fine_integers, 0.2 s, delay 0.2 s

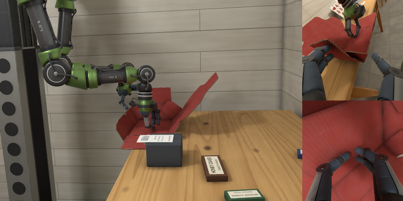R 500 -50 806, 18 50 -85, 28 80 53, 12, tips 0 -15 145, 12 14 146, -12 14 146. L 386 135 881, 55 -76 -34, -75 -27 -61, 96, tips 0 56 146, 12 -59 146, -12 -54 147. Base. Camera 673 -1435 1187, -13 97 -19, 99 12 -4
49959,-5013,80552,4936,28851,8342,1232,0,-1529,14510,1151,1412,14648,-1152,1413,14648,38618,13501,88064,16705,-18096,17144,9589,0,5606,14556,1151,-5948,14631,-1152,-5439,14694,0,0,0

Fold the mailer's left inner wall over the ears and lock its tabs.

49771,-5142,79448,4973,28899,8272,3986,0,-4300,15014,1152,1439,14657,-1151,1439,14657,39290,11718,87733,15531,-17098,19140,8920,0,5309,14555,1152,-5407,14664,-1152,-5139,14695,-11,-18,-4
